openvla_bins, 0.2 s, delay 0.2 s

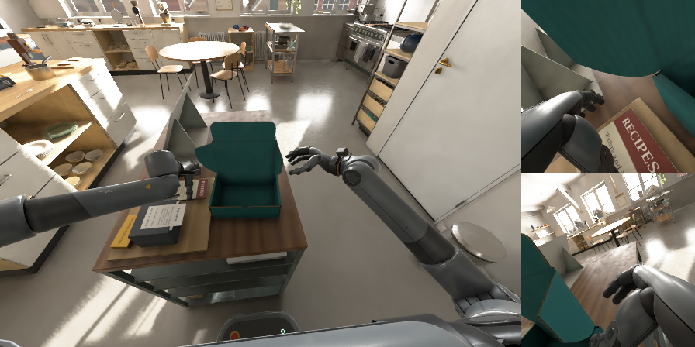R 112 -33 618, -88 34 33, -1 -72 70, 56, tips 16 10 124, 27 83 125, 6 84 124, -16 83 121. L -269 43 692, 1 72 70, 11 69 -71, 96, tips 17 31 110, 31 -124 112, 6 -125 112, -20 -125 109. Base. Camera 1413, 0 -69 -72

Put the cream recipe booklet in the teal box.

128 128 128 128 128 128 149 128 128 128 128 128 128 128 128 128 128 128 128 128 133 126 128 128 128 255 128 125 130 128 130 130 128 129 129 129 130 129 128 128 128
